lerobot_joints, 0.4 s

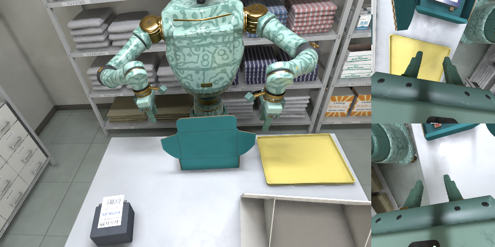R joints 66 43 -48 107 134 -141 19, 459 -223 188, -4 12 -99, 100 1 -4, 45. L joints 80 36 -63 84 125 -126 -1, 540 206 185, -4 -12 -99, -100 0 4, 45. Torso joints 337. Base. Camera 1234 10 827, -74 -10 -66, -3 99 -11
{"right_j1.pos": 65.6, "right_j2.pos": 43.3, "right_j3.pos": -48.2, "right_j4.pos": 107.2, "right_j5.pos": 134.1, "right_j6.pos": -141.3, "right_j7.pos": 19.0, "right_grip.pos": 41, "left_j1.pos": 79.7, "left_j2.pos": 35.9, "left_j3.pos": -63.5, "left_j4.pos": 84.0, "left_j5.pos": 125.4, "left_j6.pos": -126.0, "left_j7.pos": -1.0, "left_grip.pos": 41, "t1.pos": 336.6, "forward.pos": 0.0, "left.pos": 0.0, "turn_left.pos": 0.0}

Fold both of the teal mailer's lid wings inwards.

{"right_j1.pos": 68.8, "right_j2.pos": 39.3, "right_j3.pos": -49.8, "right_j4.pos": 97.1, "right_j5.pos": 130.3, "right_j6.pos": -139.9, "right_j7.pos": 12.4, "right_grip.pos": 41, "left_j1.pos": 80.4, "left_j2.pos": 32.2, "left_j3.pos": -62.7, "left_j4.pos": 76.5, "left_j5.pos": 123.6, "left_j6.pos": -126.5, "left_j7.pos": -4.8, "left_grip.pos": 41, "t1.pos": 337.0, "forward.pos": -0.1, "left.pos": -0.1, "turn_left.pos": 0.0}
